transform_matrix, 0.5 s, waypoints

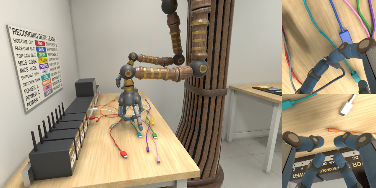R 500 -328 130, 43 0 -90, 78 50 37, 33, tips 0 -27 179, 26 0 179, 0 26 179, -26 0 179. L 463 256 47, -4 -7 -100, -95 -31 6, 7, tips 0 13 161, 116 0 177, 0 -14 164, -116 0 177. Base. Camera 535 1170 436, -14 -96 -25, -99 15 -3
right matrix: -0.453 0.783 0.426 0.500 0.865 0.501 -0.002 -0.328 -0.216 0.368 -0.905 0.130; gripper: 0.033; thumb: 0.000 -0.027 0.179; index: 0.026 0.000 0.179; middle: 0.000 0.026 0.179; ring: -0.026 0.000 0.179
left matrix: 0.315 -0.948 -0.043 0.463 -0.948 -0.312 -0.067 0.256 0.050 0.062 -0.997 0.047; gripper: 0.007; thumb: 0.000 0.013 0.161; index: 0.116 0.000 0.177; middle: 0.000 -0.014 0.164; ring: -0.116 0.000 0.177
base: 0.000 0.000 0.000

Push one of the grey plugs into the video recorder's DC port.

right matrix: -0.453 0.783 0.426 0.499 0.865 0.501 -0.003 -0.328 -0.216 0.368 -0.905 0.130; ring: -0.025 0.000 0.179
left matrix: 0.587 -0.799 -0.129 0.451 -0.794 -0.538 -0.283 0.242 0.157 0.268 -0.950 0.060; gripper: 0.000; thumb: 0.000 0.008 0.158; middle: 0.000 -0.005 0.158; ring: -0.115 0.000 0.177
